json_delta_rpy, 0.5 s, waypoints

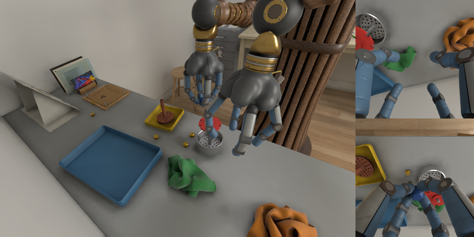R 657 -77 178, 14 4 -99, 56 82 11, 17, tips 0 -14 179, 21 0 178, 0 23 179, -16 0 179. L 762 132 209, 27 -1 -96, -56 81 -17, 89, tips 0 55 179, 54 0 179, 0 -54 179, -54 0 178. Camera 1059 283 564, -46 -60 -66, -73 68 -12

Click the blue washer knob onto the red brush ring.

{"right": {"position": {"x": 44.1, "y": 73.7, "z": 12.0}, "rotation": {"roll": -2.1, "pitch": 7.5, "yaw": -0.2}, "grip": 0.02, "thumb": {"thumb_x": 0.0, "thumb_y": 16.4, "thumb_z": -9.5}, "index": {"index_x": -23.9, "index_y": 0.1, "index_z": -14.0}, "middle": {"middle_x": -1.0, "middle_y": -27.3, "middle_z": -15.4}, "ring": {"ring_x": 25.8, "ring_y": 0.1, "ring_z": -16.0}}, "left": {"position": {"x": 32.8, "y": 73.4, "z": 14.0}, "rotation": {"roll": -0.5, "pitch": -8.7, "yaw": -0.1}, "thumb": {"thumb_x": 0.0, "thumb_y": -0.8, "thumb_z": 0.0}, "index": {"index_x": 0.2, "index_y": -0.1, "index_z": 0.0}, "middle": {"middle_x": 0.0, "middle_y": -0.1, "middle_z": -0.1}, "ring": {"ring_x": 0.7, "ring_y": 0.0, "ring_z": -0.1}}}
